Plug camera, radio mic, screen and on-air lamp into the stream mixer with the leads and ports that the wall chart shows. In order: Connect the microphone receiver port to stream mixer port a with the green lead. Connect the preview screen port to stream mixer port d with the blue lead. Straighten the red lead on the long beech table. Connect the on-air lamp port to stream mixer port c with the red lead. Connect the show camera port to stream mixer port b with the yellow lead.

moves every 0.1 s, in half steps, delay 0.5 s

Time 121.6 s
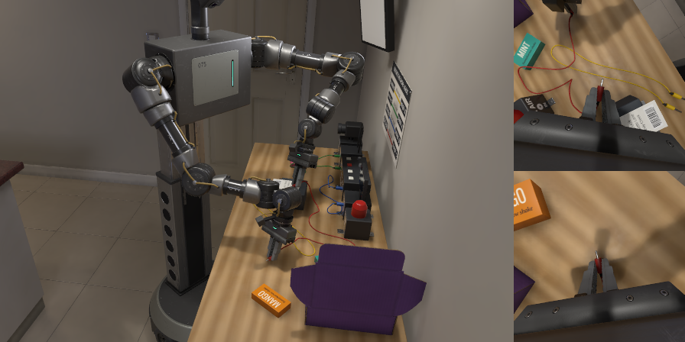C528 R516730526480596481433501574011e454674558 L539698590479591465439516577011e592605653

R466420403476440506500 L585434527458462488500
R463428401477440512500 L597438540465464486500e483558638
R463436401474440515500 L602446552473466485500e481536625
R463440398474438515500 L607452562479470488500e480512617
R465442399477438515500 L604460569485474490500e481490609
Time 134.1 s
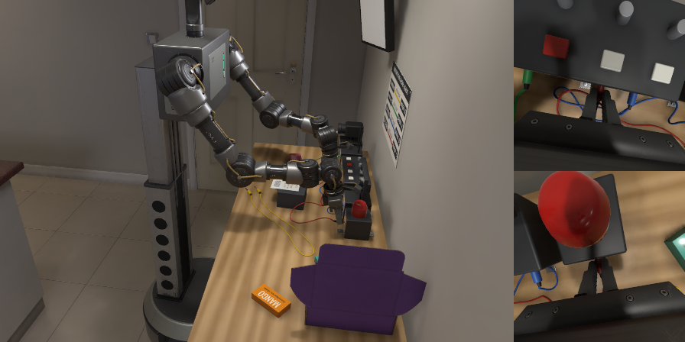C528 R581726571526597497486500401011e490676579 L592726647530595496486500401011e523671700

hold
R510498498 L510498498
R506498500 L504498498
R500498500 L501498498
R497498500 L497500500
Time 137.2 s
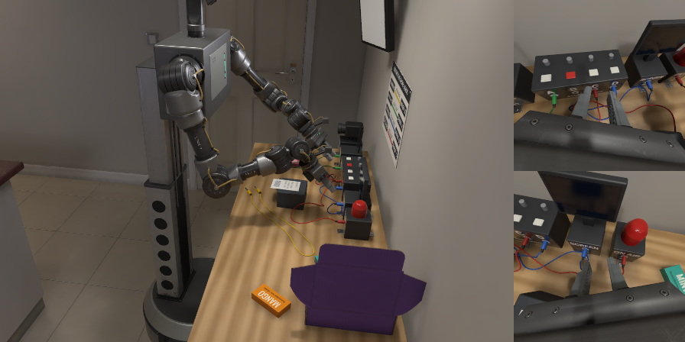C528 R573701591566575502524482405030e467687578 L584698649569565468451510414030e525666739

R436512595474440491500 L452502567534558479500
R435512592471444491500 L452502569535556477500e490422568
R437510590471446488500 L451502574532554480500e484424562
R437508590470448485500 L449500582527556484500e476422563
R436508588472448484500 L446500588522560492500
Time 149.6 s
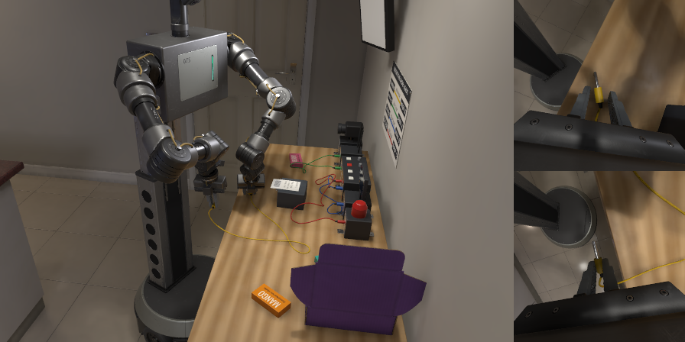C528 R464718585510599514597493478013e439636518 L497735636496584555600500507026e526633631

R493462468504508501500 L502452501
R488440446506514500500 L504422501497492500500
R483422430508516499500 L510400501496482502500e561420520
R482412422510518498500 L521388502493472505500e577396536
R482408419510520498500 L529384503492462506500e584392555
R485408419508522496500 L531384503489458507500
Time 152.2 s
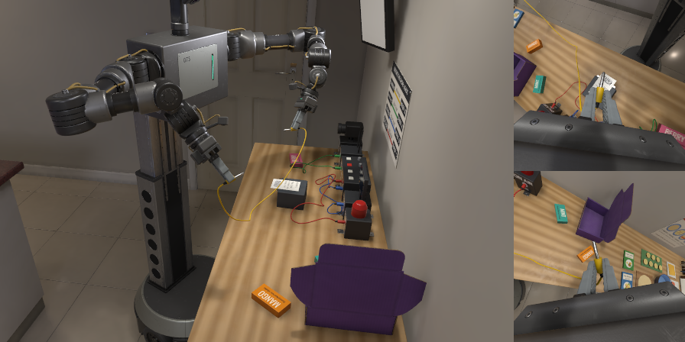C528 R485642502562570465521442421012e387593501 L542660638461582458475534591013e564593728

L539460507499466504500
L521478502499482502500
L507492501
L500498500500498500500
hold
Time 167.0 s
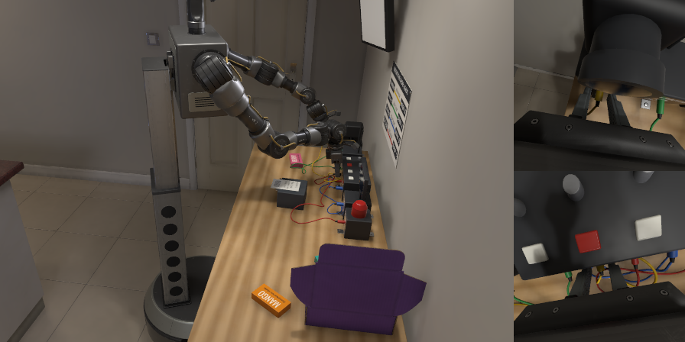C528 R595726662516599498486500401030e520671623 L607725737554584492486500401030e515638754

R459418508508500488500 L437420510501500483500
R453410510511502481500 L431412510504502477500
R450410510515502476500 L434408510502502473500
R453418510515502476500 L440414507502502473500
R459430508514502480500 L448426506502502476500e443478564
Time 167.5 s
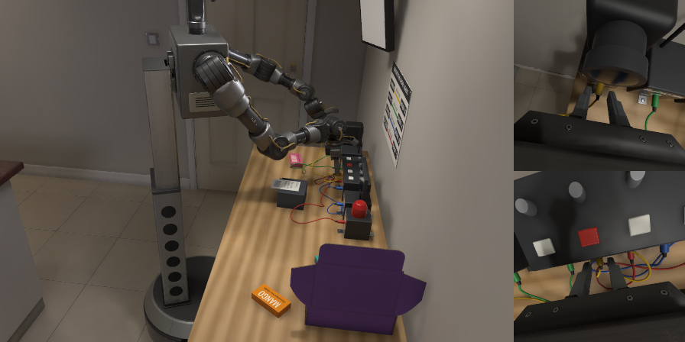C528 R594721662516599499486501401030e519672622 L604721737555583493486500401030e513636762

R471448507509502486500 L462444505503502481500
R483470504506502492500 L478466505502500488500
R495486503 L490486502
R499496502
hold
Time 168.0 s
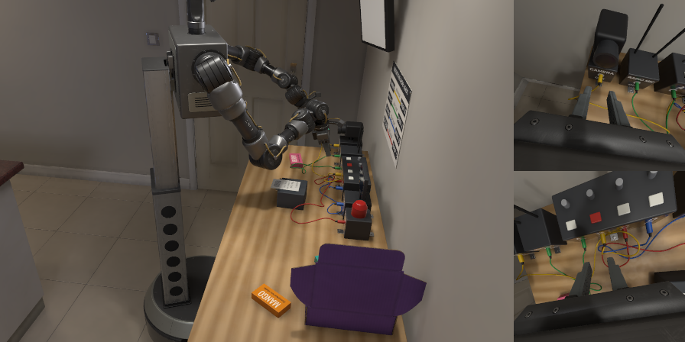C528 R582699664534594508486514402030e512678613 L587699740571570494486505401030e497630787

hold
L498500499
hold
hold
hold
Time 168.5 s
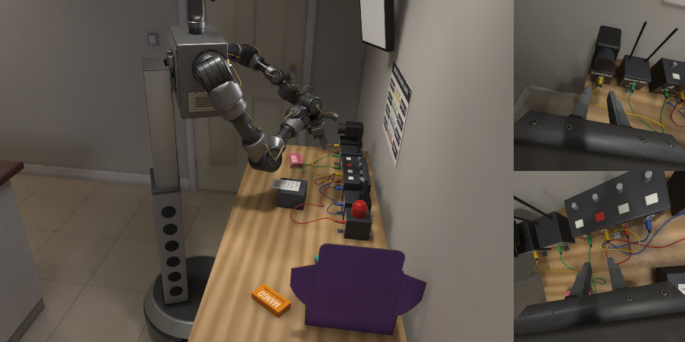C528 R579693665539591512486519403030e511679609 L583693741575565495486507401030e491627794

hold
hold
hold
hold
hold
hold
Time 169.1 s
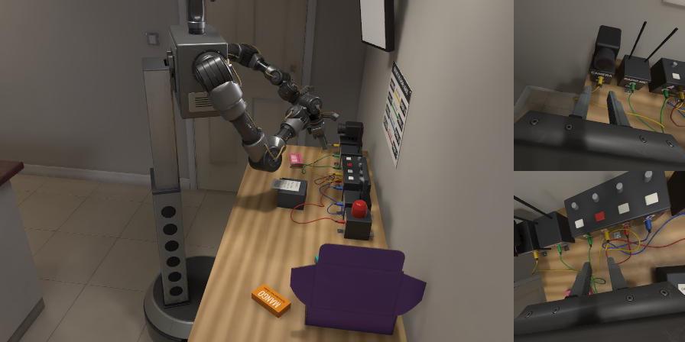C528 R579693665539591512486519403030e511679609 L583693741575565495486507401030e491627794

hold
hold
hold
hold
hold
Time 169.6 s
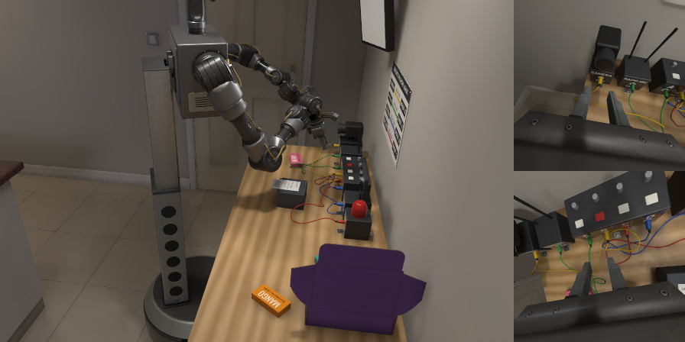C528 R579693665539591512486519403030e511679609 L583693741575565495486507401030e491627794

done
